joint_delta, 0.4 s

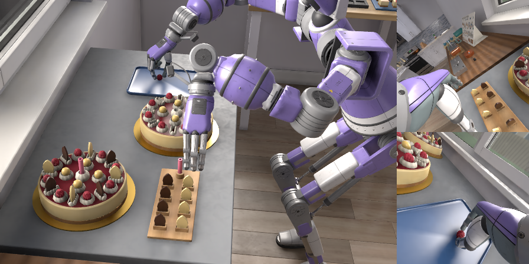R joints 122 54 -95 98 -111 50 -149, 610 -201 824, 0 0 -100, 94 35 0, 10, tips 15 30 125, 15 65 126, 6 43 74, -10 40 66. L joints 128 59 -74 86 51 -115 92, 561 442 983, -1 0 -100, -18 -98 0, 96, tips 15 12 123, 21 -106 124, 4 -106 125, -13 -107 122. Torso joints 302. Base. Camera 678 1414 1756, -11 -80 -59, -99 10 4

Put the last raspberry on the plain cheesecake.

R499500500500499499501490t500504499i500494500m500500498r500500497
